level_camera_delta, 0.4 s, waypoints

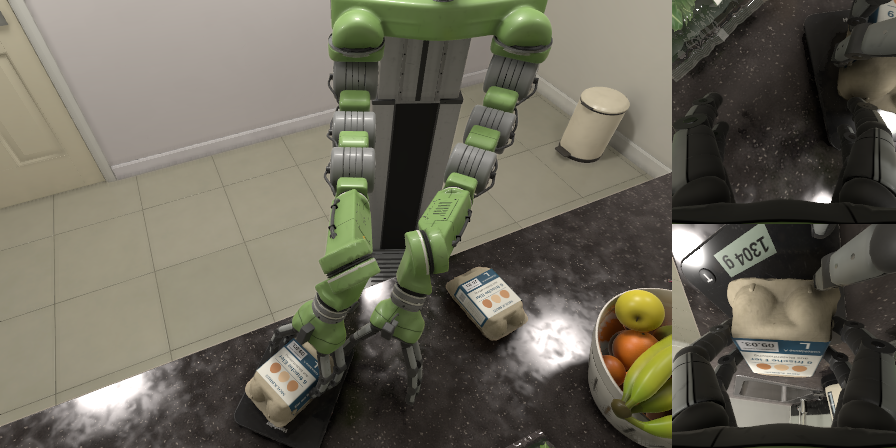R -72 783 343, -34 91 -23, 71 9 -70, 96, tips 18 -56 148, 18 56 148, -18 50 148, -18 -55 148. L 67 808 340, -32 79 -52, -86 -1 52, 126, tips 17 76 146, 18 -74 147, -18 -74 147, -18 74 147. Camera 860, -1 75 66, 100 1 0

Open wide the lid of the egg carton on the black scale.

R498495503491500490486t500523500i500463497m500470497r500535498 L499505499501497498500t502496502
